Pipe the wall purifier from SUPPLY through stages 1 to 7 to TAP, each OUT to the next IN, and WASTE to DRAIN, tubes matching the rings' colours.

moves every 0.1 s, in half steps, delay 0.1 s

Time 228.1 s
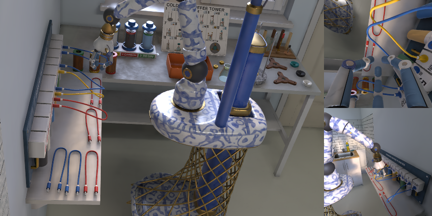C536 R465762670485599496402486516022t500481647i516509647m484510647e543657660

R509602539509466477500
R504624516507476484500
R503624503506484492500
R502610501e443550528
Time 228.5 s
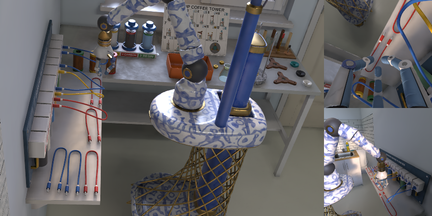C536 R468778680500600498400500493022t500481647i516509647m484510647e530666671

R502586500
R502560500
R502536500
R500518502500500500500
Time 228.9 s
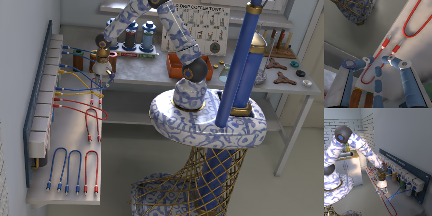C536 R469800680502600500401502488022t500481647i516509647m484510647e521675675

R500508500
R500502500
hold
hold
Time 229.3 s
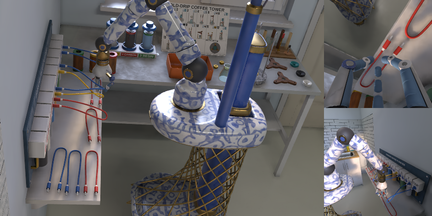C536 R469803680502600500401502488022t500481647i516509647m484510647e519677676

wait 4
R500508498
R497518497500502502500
R495526495
R495528497500502502500
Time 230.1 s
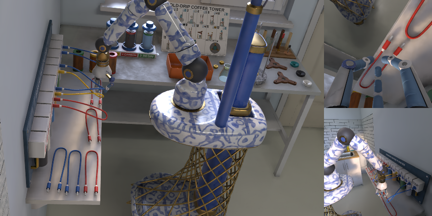C536 R469804680501600500401502488022t500481647i516509647m484510647e518678676

R495528497
R500526498500502502500
R500520500
R500516500t500503500i498499500m502498500
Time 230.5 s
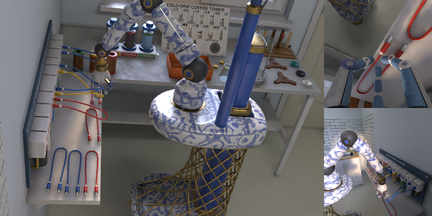C536 R468810679500600501401501490022t500481647i516509647m484510647e515681676

R500514498t500503499i496498498m504497498
R500512500t500509496i488494494m512493494
R500506500t500502499i497499499m503498499
Rt500506498i493496497m507496497
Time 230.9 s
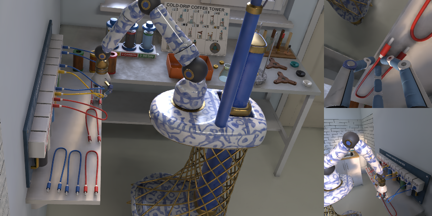C536 R468814679500600501400500490012t500485645i512507645m488507645e513683676

Rt500509496i490493494m510494494
Rt500512494i487492492m513492492
Rt500515492i484490489m516490489
Rt500516492i484490489m515490489
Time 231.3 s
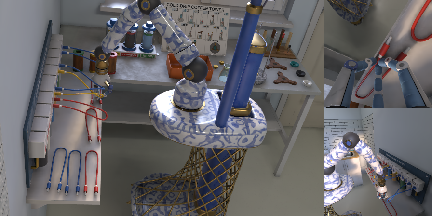C536 R468814679500600501400500490004t500487645i507505643m494505643e513683676

Rm515490489
Ri484490488
Rt500516491i483489488m514489489
hold
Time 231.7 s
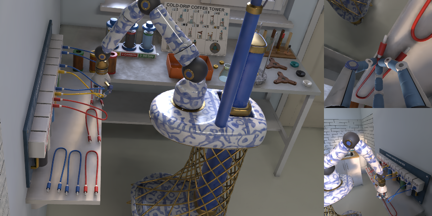C536 R468814679500600501400500490002t500488645i507505643m496505642e513683676

R502496500
R504476501
R508448500
R515412494
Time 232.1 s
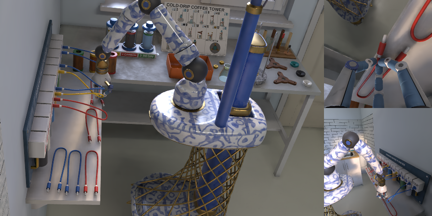C536 R468812679500600501400500490002t500488645i507505643m496505642e514682676

R522384489
R518368481500500500500
R509364477502502501500
R504362481510508506500
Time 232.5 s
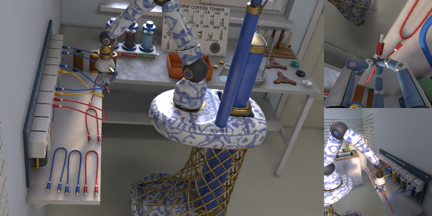C536 R472789677499600501400499490002t500488645i507504643m496505642e528667670

R503362485518512508500
R504360489525516513500
R501360494530520516500m514489489
R501360494532522515500
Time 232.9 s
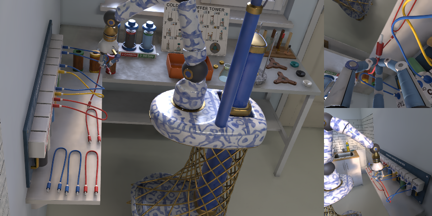C536 R472760674493599514400493498002t500488645i507504643m496505642e546656655

R501360494532522515500
R501360496533520517500
R503364497533522517500
R515382505528524516500
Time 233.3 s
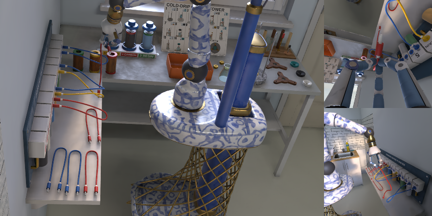C536 R472730674485591538402480510002t500488645i507504643m496505643e560652643

R530404514520526514500
R546444514507526513500
R554482510496526509500e542502470
R546500506493520506500
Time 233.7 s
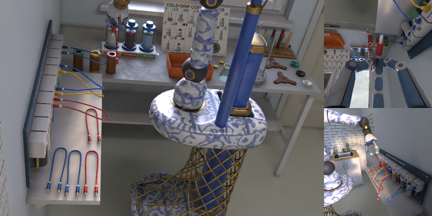C536 R479710676484584552408468523002t500488645i507504643m496505643e570651637

R532502505495514503500
R515502503
R504502501498502500500
hold
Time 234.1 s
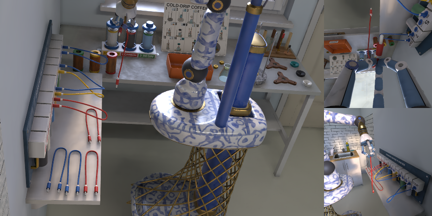C536 R486711677486585551413466534002t500488645i507504643m496505643e575652633

hold
hold
R503498479496506501500
R507498457493512504500
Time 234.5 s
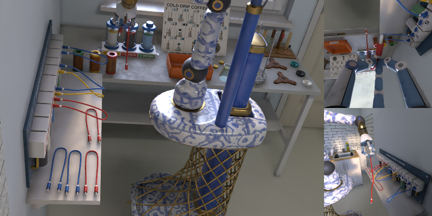C536 R486711677486585550413466535002t500488645i507504643m496505643e575652633

R508498439489518507500
R510500426487522507500
R512500401481530508500
R512498376478534511500
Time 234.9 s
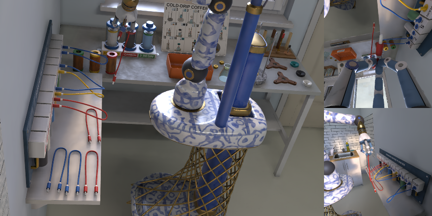C536 R488711665489588546419465547002t500488645i507504643m496505643e576652632

R514498363476536512500
R515498363474538512500
R514498363474538512500
R514498363474538512500
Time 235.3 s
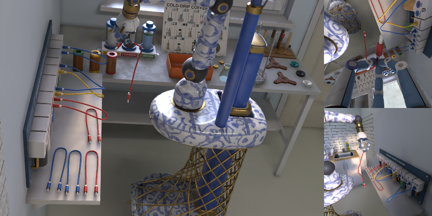C536 R491710637491594533438468572002t500488645i507504643m496505643e577652631

R514500363474538512500
R510500364474538512500
R492500368474536512500
R469502376476532512500
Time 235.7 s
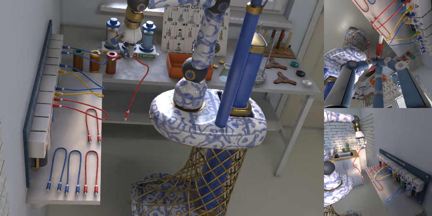C536 R494710607490597520463478590002t500488645i507504643m496505642e573652632

R441502386478530511500
R421500391480528511500
R411502389480528511500
R411506389480528511500
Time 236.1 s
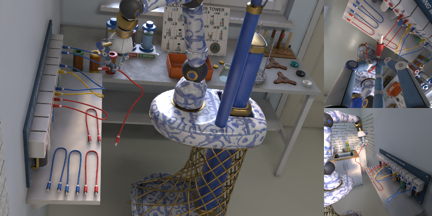C536 R484710583485599508486490599002t500488645i507504643m496505642e546655639

R417510398482526510500
R424518411484522510500e425554441
R445534439488516509500
R465554471493508506500
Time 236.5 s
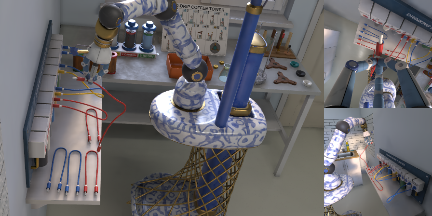C536 R466712561480598500506502600002t500488645i507504643m496505642e524666628

R483566496
R492574508499500502500
R493576522
R492576535e496496536
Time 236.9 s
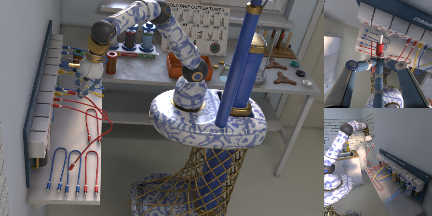C536 R462726558478598498509504599002t500488645i507504643m496505642e520669627

R489576550e495496542
R486576563e500496543
R483574570e500496543
R482572572e497500540
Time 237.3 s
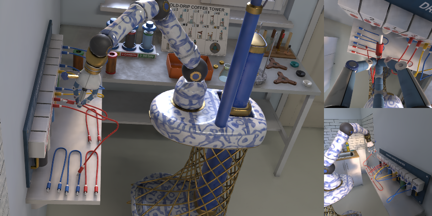C536 R459743568478597497509505599002t500488645i507504643m496505642e520668635

R482574574e494502538
R483574570e492506535
R481572560e485512526
R480570546e477520518
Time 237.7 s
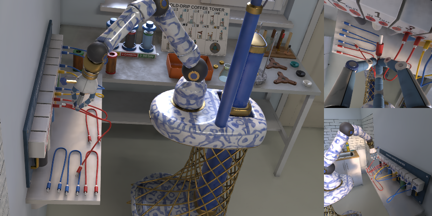C536 R455758583477597497509505599002t500488645i507504643m496505642e518668643

R481560523
R483548508
R488532501
R492522500
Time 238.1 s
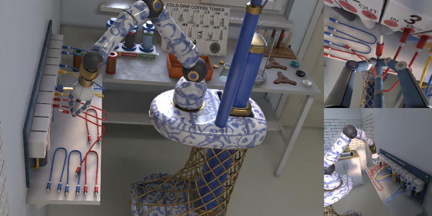C536 R451772589478597497509505599002t500488645i507504643m496505642e513673645

R494512499
hold
hold
hold
